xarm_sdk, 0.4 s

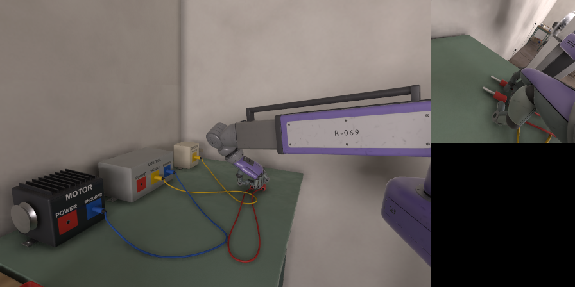R 411 -393 6, -2 -25 -97, -100 8 0, 10, tips 17 27 104, 18 69 105, 6 36 86, -9 32 79, -18 32 70. Base. Camera 423 432 348, 14 -96 -22, -99 -15 3
arm.set_servo_cartesian([410.8, -392.8, 5.8, 179.9, -14.6, -94.6])
arm.set_gripper_position(95)
arm.move_thumb(17.4, 27.2, 104.1)
arm.move_index(17.8, 69.0, 105.2)
arm.move_middle(6.3, 36.0, 86.3)
arm.move_ring(-8.5, 31.6, 78.6)
arm.move_little(-17.9, 32.2, 70.3)
base.move(0.0, 0.0, 0.0)

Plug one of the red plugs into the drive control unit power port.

arm.set_servo_cartesian([410.2, -393.6, -3.2, 180.0, -14.7, -94.6])
arm.set_gripper_position(91)
arm.move_thumb(17.3, 28.1, 104.1)
arm.move_index(16.9, 68.5, 105.6)
arm.move_middle(6.3, 36.0, 85.7)
arm.move_ring(-8.5, 31.2, 77.5)
arm.move_little(-17.8, 32.5, 70.9)
